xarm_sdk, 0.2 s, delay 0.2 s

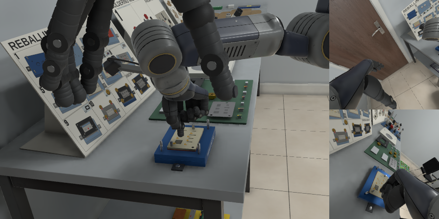R 444 -67 60, 0 0 -100, -9 -100 0, 0, tips 21 44 80, 17 47 124, 6 44 74, -10 40 66, -23 38 60. L 363 290 302, 0 0 -100, -100 0 0, 96, tips 15 12 123, 21 -106 124, 4 -106 125, -13 -107 122, -28 -104 102. Base. Camera 272 521 390, 30 -86 -41, -95 -29 -9
right.set_servo_cartesian([443.8, -67.5, 60.1, -180.0, 0.2, -5.3])
right.set_gripper_position(0)
right.move_thumb(20.8, 44.1, 80.2)
right.move_index(17.3, 47.1, 124.3)
right.move_middle(6.1, 43.7, 74.5)
right.move_ring(-10.0, 40.0, 66.3)
right.move_little(-22.7, 38.5, 60.1)
left.set_servo_cartesian([362.5, 290.1, 302.3, 179.8, 0.1, -90.0])
left.set_gripper_position(850)
left.move_thumb(15.0, 12.0, 123.1)
left.move_index(21.1, -105.7, 124.2)
left.move_middle(4.0, -106.2, 125.3)
left.move_ring(-12.5, -106.9, 121.5)
left.move_little(-28.1, -104.4, 102.2)
base.move(0.0, 0.0, 0.0)

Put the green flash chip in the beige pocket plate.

right.set_servo_cartesian([443.4, -67.5, 60.5, -180.0, 0.2, -5.3])
right.set_gripper_position(344)
right.move_thumb(15.6, 2.2, 125.4)
right.move_index(14.7, 96.7, 126.4)
right.move_middle(6.2, 43.8, 74.3)
right.move_ring(-10.0, 40.0, 66.2)
right.move_little(-22.3, 38.2, 60.4)
left.set_servo_cartesian([362.4, 290.1, 302.3, 179.9, 0.1, -90.0])
base.move(0.0, 0.1, 0.0)
